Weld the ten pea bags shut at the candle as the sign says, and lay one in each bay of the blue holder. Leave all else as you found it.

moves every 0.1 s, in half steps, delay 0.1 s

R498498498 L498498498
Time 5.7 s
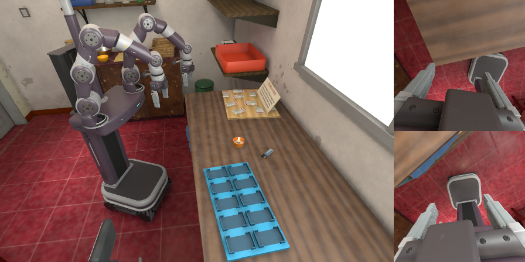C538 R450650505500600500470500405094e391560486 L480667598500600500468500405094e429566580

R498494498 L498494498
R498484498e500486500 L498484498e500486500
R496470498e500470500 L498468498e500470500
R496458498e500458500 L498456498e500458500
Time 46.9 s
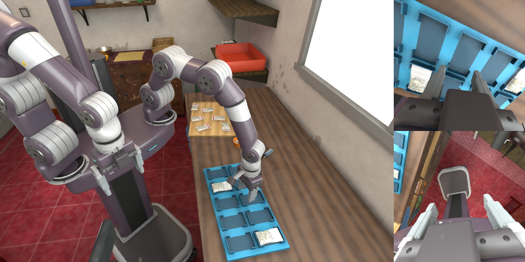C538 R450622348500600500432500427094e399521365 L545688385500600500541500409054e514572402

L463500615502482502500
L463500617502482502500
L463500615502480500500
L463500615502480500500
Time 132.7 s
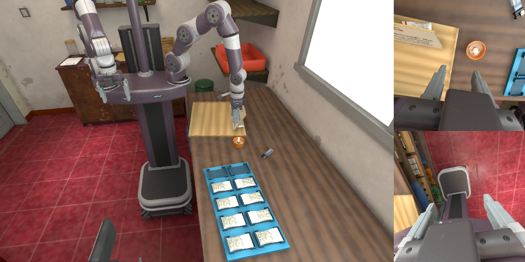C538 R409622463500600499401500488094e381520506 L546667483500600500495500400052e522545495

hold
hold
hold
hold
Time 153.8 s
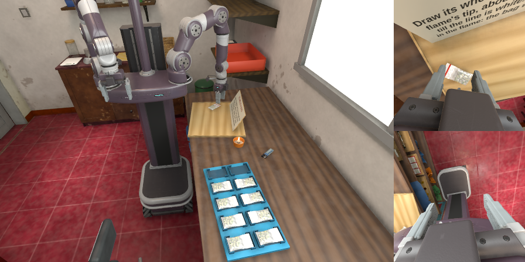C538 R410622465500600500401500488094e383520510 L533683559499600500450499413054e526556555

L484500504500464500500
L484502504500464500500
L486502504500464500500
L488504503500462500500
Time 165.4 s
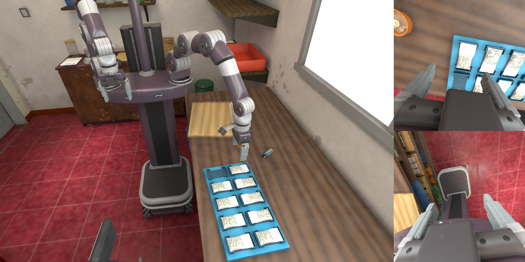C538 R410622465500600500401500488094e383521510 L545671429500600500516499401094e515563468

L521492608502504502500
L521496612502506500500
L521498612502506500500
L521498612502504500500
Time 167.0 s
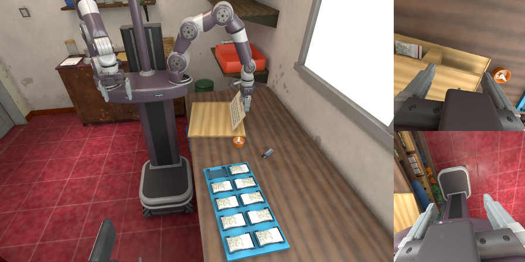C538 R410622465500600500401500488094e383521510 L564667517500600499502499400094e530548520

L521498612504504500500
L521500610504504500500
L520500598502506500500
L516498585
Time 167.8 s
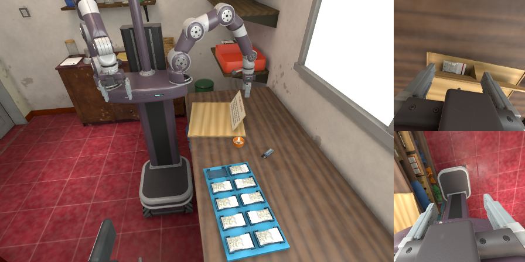C538 R410622465500600500401500488094e383521510 L572667554500600500496500400094e532553541

hold
hold
hold
hold
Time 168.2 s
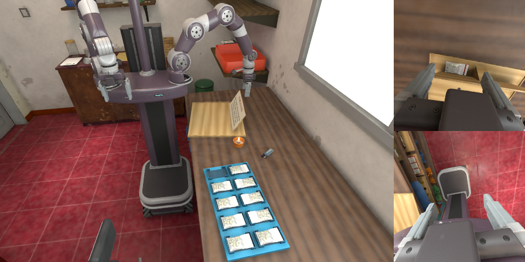C538 R410622465500600500401500488094e383521510 L572667555500600500496500400094e532553542

L498498498
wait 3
L498520498
L498544496500500502500
L496562496501500508500
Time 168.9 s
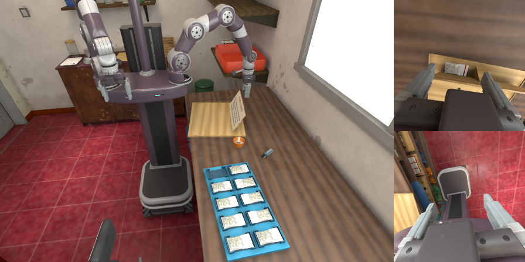C538 R410622465500600500401500488094e383521510 L572670555500600500496500400094e533554542

L492566499502500516500
L486564500501498526500
L480558500501498530500
L470554501502500534500
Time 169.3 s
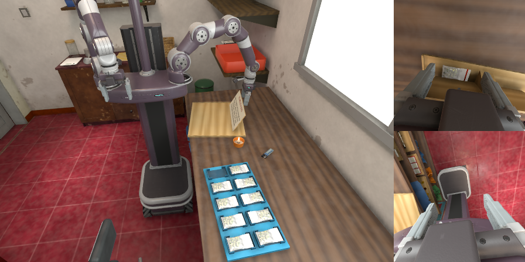C538 R410622465500600500401500488094e383521510 L570683555485599501497500400094e540566543

L464548500502500534500
L466540500501500528500
L470536499501500522500
L474528499500500516500
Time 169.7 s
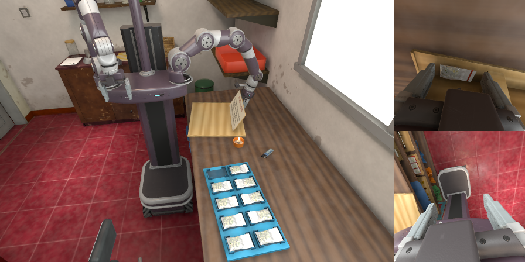C538 R410622465500600500401500488094e383521510 L563693555464593501497500400094e547581543

L480520500501500510500
L490508499500500504500
hold
hold
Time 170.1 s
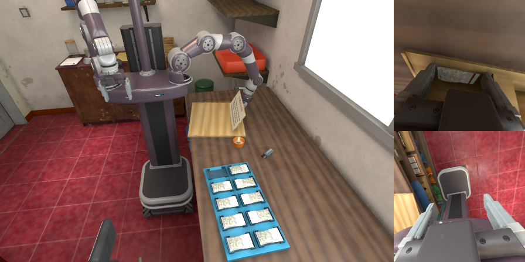C538 R410622465500600500401500488094e383521510 L560697555457590501497500400094e548587544

L498498500500500500478
hold
hold
hold
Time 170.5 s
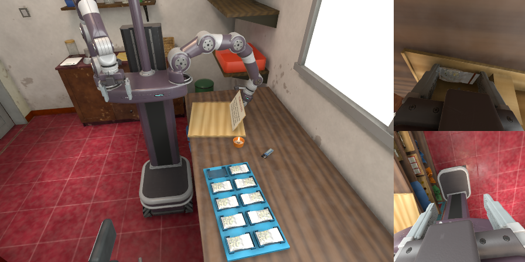C538 R410622465500600500401500488094e383521510 L560697555457590501497500400077e548587544

L500498500
L506490499500500496500
L514480498501500490496
L522468497500500484500
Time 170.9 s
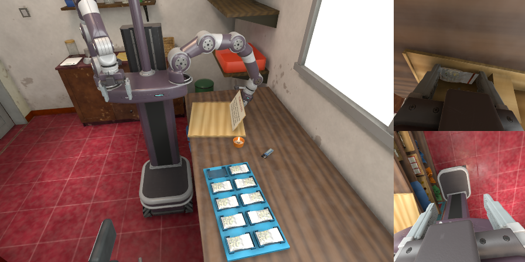C538 R410622465500600500401500488094e383521510 L561696555459591501497500400074e548586544

L526460497500500480500
L532452498499500474500
L540444497499500470500
L542432497498500468496
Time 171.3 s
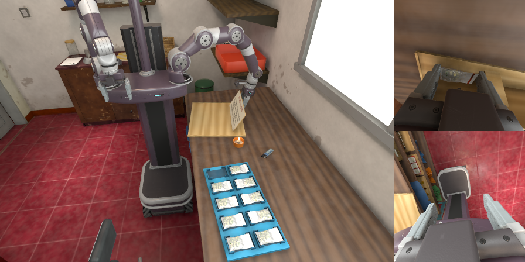C538 R410622465500600500401500488094e383521510 L568688555475597501497500400073e545576543

L540420497499500470508
L534414498499500472500
L524410497499500476500
L498414498498500486500
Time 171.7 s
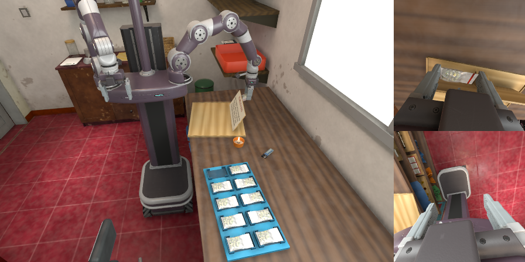C538 R410622465500600500401500488094e383521510 L576671554496600500497500400073e538561542

L472420501500500496500
L442444503
L420468503
L418488502
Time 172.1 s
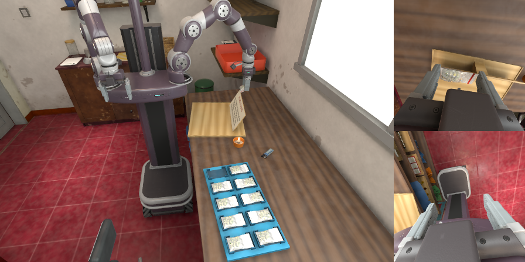C538 R410622465500600500401500488094e383521510 L569658555501600500497500400074e527547540

L430496502
L458500501
L484500500
hold
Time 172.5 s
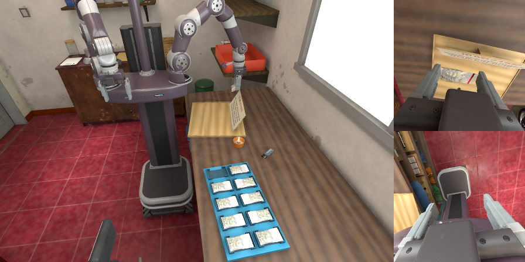C538 R410622465500600500401500488094e383521510 L557657555500600500497500400074e520542541

L498500498
L495500495
L487504477500504500500
L477508456500506500500
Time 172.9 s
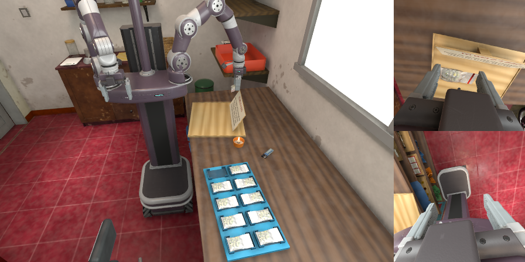C538 R410622465500600500401500488094e383521510 L557657554500600500496500400074e520542540

L466514433500510500500
L458520418500512500500
L456530415500512504500
L456540419499512512500
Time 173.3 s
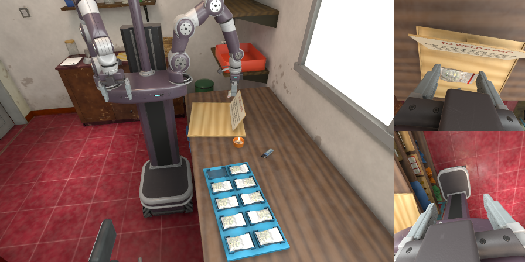C538 R410622465500600499401500488094e383521510 L550661540499600501489501401074e519541534

L457554426500512520500
L460562432503512526500
L460566434503512528500
L460566434503512528500
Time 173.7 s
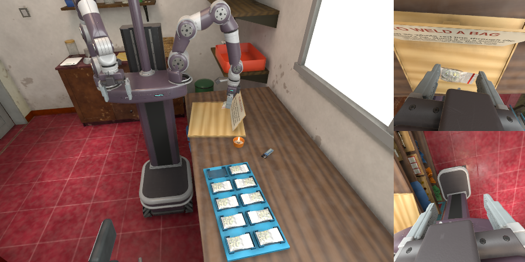C538 R410622465500600499401500488094e383521510 L541672526484599504480501402074e527548525

L458566434505512528500
L458564434505512528500
L463558442505510526500
L470550453504508520500
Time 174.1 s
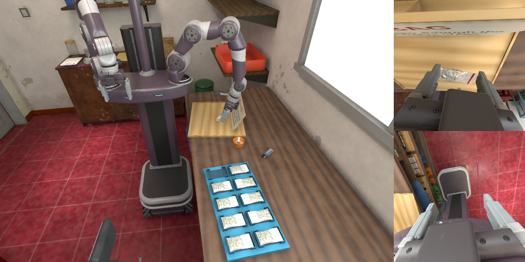C538 R410622465500600500401500488094e383521510 L533686512466593511472501404074e536563511

L483546472501504512500
L493542489
L498532498
L498520502500500500521
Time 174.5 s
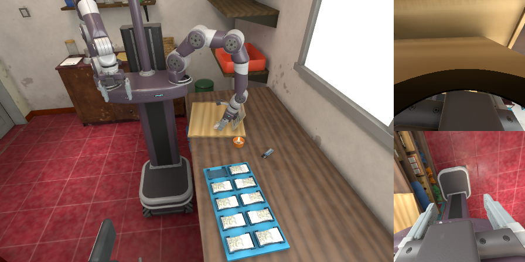C538 R410622465500600500401500488094e383521510 L530696507459590513469500405074e541574504

L498510502
hold
hold
L500498500500500496500
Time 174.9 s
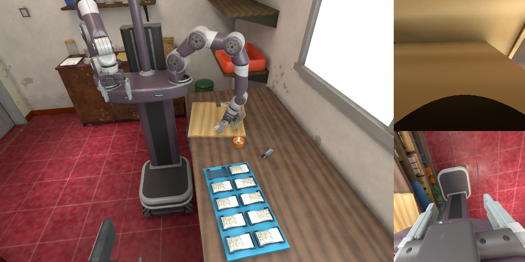C538 R410622465500600500401500488094e383521510 L530697507459590513469500405094e542577503

L502478498496500484500
L504458498491500471460
L498464504490500467500
L491486511491500471500
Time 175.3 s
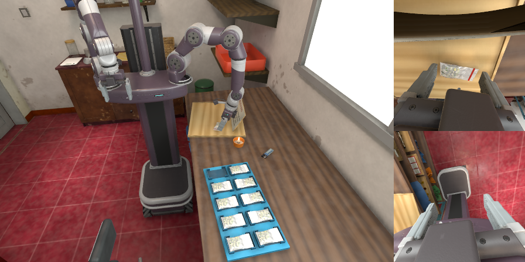C538 R410622465500600500401500488094e383521510 L531692507472595509469500405071e538570504

L489500513493500475500
L491502513493500475500
L491500511493500473500
L489500509493496475500
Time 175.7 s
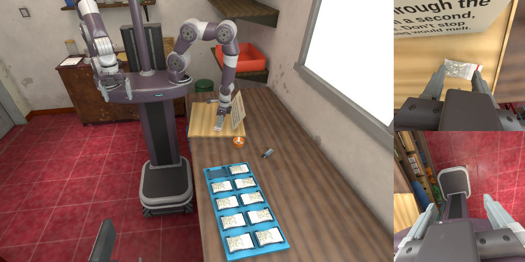C538 R410622465500600500401500488094e383521510 L529692510490599503469500405054e532565508

L489500507496474482500
L492500503499448494500
L498500500500422500500
L500500500500408502500e508498499
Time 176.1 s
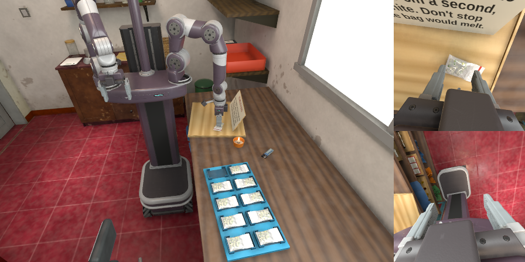C538 R410622465500600500401500488094e383521510 L528692511501600500495500400054e518566513

L498498500500402500500
L496498500500400500500
L496498500500400500500
L498498500500404500500
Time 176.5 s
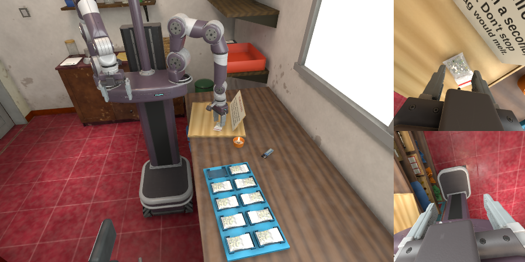C538 R410622465500600500401500488094e383520510 L528692511500600500562500421054e518566513

L500500500500416500500
L498500500500432500500
L498498500500460500500
hold
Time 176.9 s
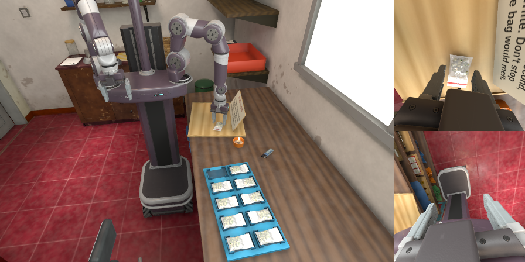C538 R410622465500600500401500488094e383520510 L528692511500600500594500467054e520566513

hold
L498510498
L498520498
L498524498500502500500
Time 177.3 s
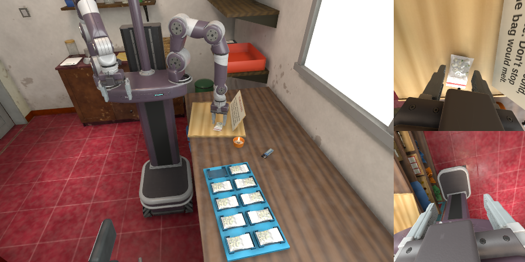C538 R410622465500600500401500488094e383520510 L528694511499600500595501469054e520567513

L500522498
L500512500
hold
L498498500
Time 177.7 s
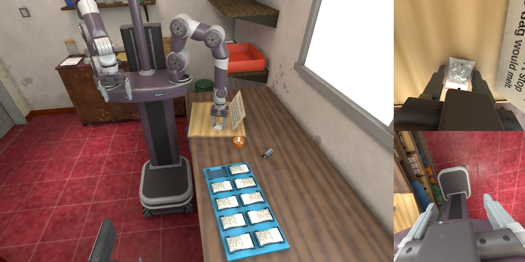C538 R410622465500600500401500488094e383520510 L528698511499600500595501468054e520571512

L498500500500500498480
hold
hold
hold
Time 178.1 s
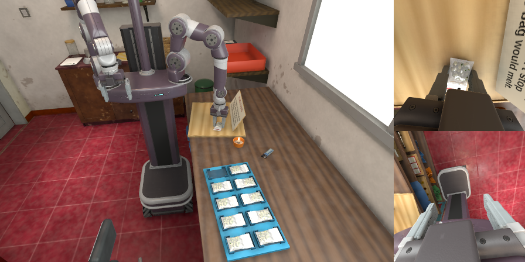C538 R410622465500600500401500488094e383520510 L528698511500600500595500468040e519571513

hold
L500498500
L500498500502500500494
Le523498493
Re502496496 Le537498492
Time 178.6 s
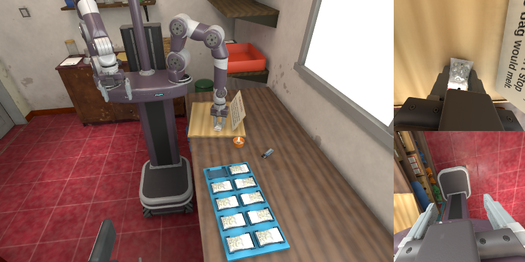C538 R410622465500600500401500488094e383520510 L528698511500600501595500468039e520571512

Re502500498 Le545498491
Le549502490
Re500502502 Le549502490
Le553502490
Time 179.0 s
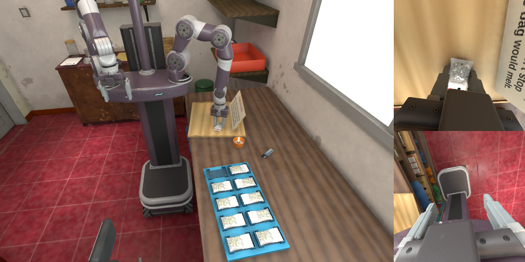C538 R410622465500600500401500488094e383519509 L528698510500600501595500468038e528571510

Re500502500 L498500500e551506490
Le551506490
Re500502500 L498492500e537500492
Re500502500 L500476500e518480496
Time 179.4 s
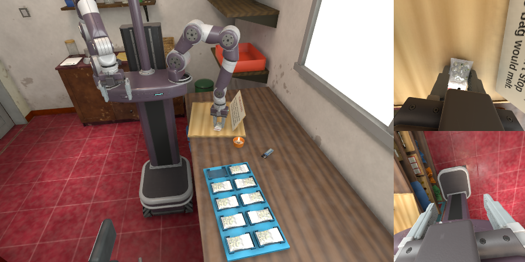C538 R410622465500600500401500488094e383520510 L528698510500600501595500468038e537571508

L497464494500502500500
L499456478500506500500
L505460457500510500500
L514472434500516500500
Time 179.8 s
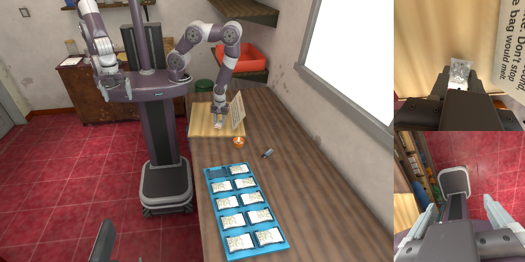C538 R410622465500600500401500488094e383520510 L528691509500600501594500466038e537565505

L529484420498520500500
L545494420498520500500
L559498435498520500500
Re500502500 L563500452498518500500e516506482
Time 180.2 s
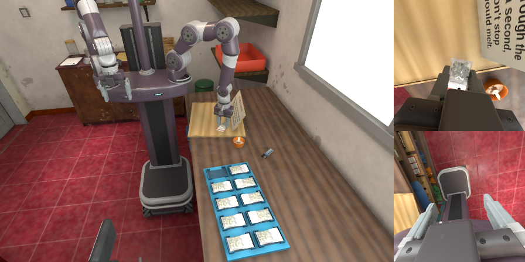C538 R410622465500600500401500488094e383520510 L534688494500600501589500455038e532560494

Re500504500 L557500471500514498500e523506489
L545500485500510498500e518506496
Re500502500 L529500493500506498500e510504499
L512498497
